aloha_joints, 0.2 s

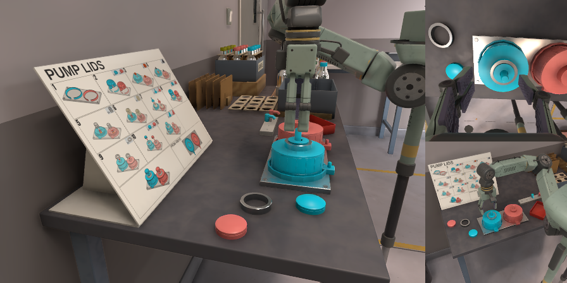R joints 35 111 -68 116 119 -99 101, 560 187 136, 0 0 -100, -22 -97 0, 72. Torso joints 570. Base. Camera 712 797 315, 4 -94 -35, -100 -3 -2
[0.611, 1.930, -1.186, 2.032, 2.072, -1.733, 1.759, 0.60, 0.570, 0.000, 0.000, 0.000]

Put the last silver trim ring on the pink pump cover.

[0.519, 1.920, -1.234, 1.942, 2.027, -1.739, 1.673, 0.61, 0.570, 0.000, 0.000, 0.000]
